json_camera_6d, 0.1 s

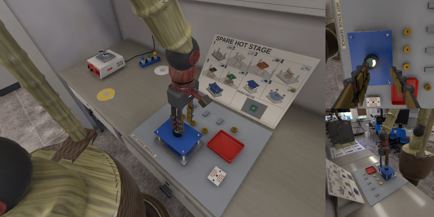R 78 53 586, 11 68 73, 71 -57 42, 48. Base. Camera 615, -10 -68 -73
{"arm": {"position": [0.078, 0.053, 0.586], "rotation": [-0.696, -0.467, 0.545, 0.709, -0.568, 0.418], "gripper": 0.048}, "base": [0.000, 0.000, 0.000]}

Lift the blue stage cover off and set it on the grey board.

{"arm": {"position": [0.058, 0.065, 0.592], "rotation": [-0.709, -0.462, 0.533, 0.697, -0.572, 0.432], "gripper": 0.048}, "base": [0.000, 0.000, 0.000]}
